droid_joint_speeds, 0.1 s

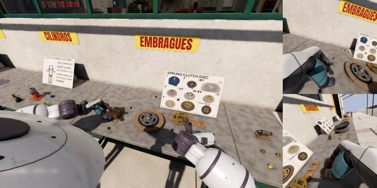R joints 65 63 -45 134 7 -107 153, 670 -387 72, 76 -2 -65, -2 -100 0, 15, tips 21 34 153, 23 84 155, 9 55 81. L joints 82 72 -55 131 49 -46 96, 667 181 121, 17 -69 -71, -97 -25 0, 26, tips 21 -26 153, 22 -91 155, 9 -55 93. Torso joints 368. Base. Camera 113 -175 704, 80 20 -57, 23 -97 -2

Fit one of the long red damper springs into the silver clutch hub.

[0.00, 0.11, -0.01, 0.10, 0.09, 0.59, -0.25, 1.00, 0.000, 0.000, 0.000, 0.000, 0.000, 0.000, 0.000, 0.000, 0.000, 0.00, 0.00, 0.00, 0.00, 0.00, 0.00, 0.00, 0.77, 0.000, 0.000, 0.000, 0.000, 0.000, 0.000, 0.000, 0.000, 0.000, -0.001, 0.000, 0.000, 0.00]
